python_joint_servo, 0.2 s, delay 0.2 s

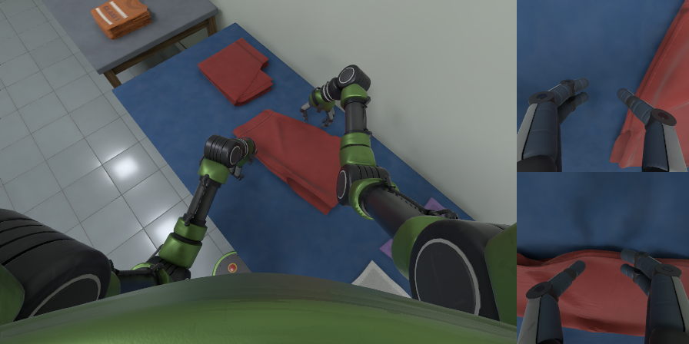R joints 7 29 65 39 -85 102, 662 -219 838, 0 0 -100, -32 -95 0, 50, tips 0 -34 146, 12 33 147, -12 33 147. L joints -22 -5 112 11 -67 163, 455 48 844, 0 0 -100, 79 -62 0, 41, tips 0 29 146, 12 -28 147, -12 -28 147. Torso joints 644. Base. Head 0 66. Camera 93 -1 1626, 40 0 -91, 0 -100 0
right.servo_j([0.115, 0.511, 1.128, 0.680, -1.484, 1.772])
right.gripper.move(0.050)
right.move_thumb(0.000, -0.034, 0.146)
right.move_index(0.012, 0.033, 0.147)
right.move_middle(-0.012, 0.033, 0.147)
left.servo_j([-0.388, -0.095, 1.949, 0.190, -1.175, 2.851])
left.gripper.move(0.041)
left.move_thumb(0.000, 0.029, 0.146)
left.move_index(0.012, -0.028, 0.147)
left.move_middle(-0.012, -0.028, 0.147)
torso.move(0.644)
base.move(0.000, 0.000, 0.000)
head.move(0.001, 1.153)

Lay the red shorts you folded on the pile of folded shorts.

right.servo_j([0.151, 0.543, 1.067, 0.692, -1.688, 1.494])
right.move_thumb(0.000, -0.035, 0.146)
left.servo_j([-0.507, -0.057, 1.908, 0.209, -1.179, 2.831])
left.move_thumb(0.000, 0.030, 0.146)
left.move_index(0.012, -0.029, 0.147)
head.move(-0.001, 1.154)
